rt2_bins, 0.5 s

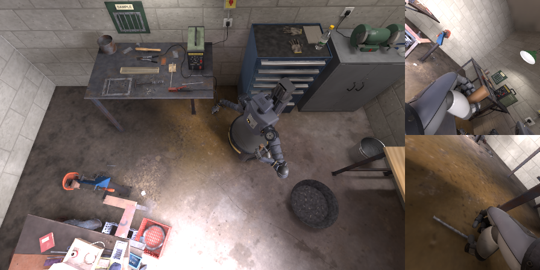R 180 -539 42, 0 0 -100, 100 -3 0, 8, tips 18 30 106, 18 64 108, 6 43 74, -10 41 66, -21 39 60. L 331 313 923, -29 -96 0, -96 29 0, 21, tips 16 -28 124, 21 -65 125, 5 -65 125, -13 -65 121, -27 -61 109. Base. Camera 942 558 2280, -19 -37 -91, -88 48 -1

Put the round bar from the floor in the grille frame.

0 127 128 120 128 128 128 227 128 128 128 128 128 128 128 128 128 128 128 128 128 128 128 128 128 128 128 128 128 236 128 128 128 128 128 128 128 128 128 128 128 128 128 128 128 128 128 128
